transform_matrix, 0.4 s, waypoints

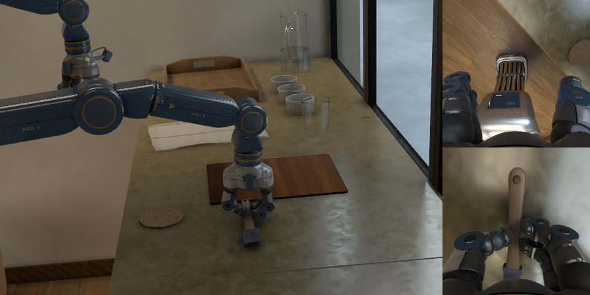R 558 -514 27, -1 6 -100, 70 -71 -5, 7, tips 0 -15 108, 15 14 109, -15 14 109. L 477 -88 238, 0 0 -100, 0 -100 0, 115, tips 0 72 116, 15 -71 117, -15 -71 117. Camera -528 -1493 718, 68 65 -35, 67 -74 -7
right matrix: 0.710 0.705 -0.008 0.558 0.704 -0.708 0.061 -0.514 0.038 -0.048 -0.998 0.027; gripper: 0.007; thumb: 0.000 -0.015 0.108; index: 0.015 0.014 0.109; middle: -0.015 0.014 0.109
left matrix: 1.000 0.000 -0.001 0.477 0.000 -1.000 0.000 -0.088 -0.001 0.000 -1.000 0.238; gripper: 0.115; thumb: 0.000 0.072 0.116; index: 0.015 -0.071 0.117; middle: -0.015 -0.071 0.117

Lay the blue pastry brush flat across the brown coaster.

right matrix: 0.710 0.704 -0.008 0.546 0.704 -0.708 0.060 -0.479 0.037 -0.048 -0.998 0.070; gripper: 0.000; thumb: 0.000 -0.010 0.104; index: 0.015 0.009 0.106; middle: -0.015 0.010 0.106
left matrix: 1.000 0.000 0.000 0.477 0.000 -1.000 0.000 -0.088 0.000 0.000 -1.000 0.238
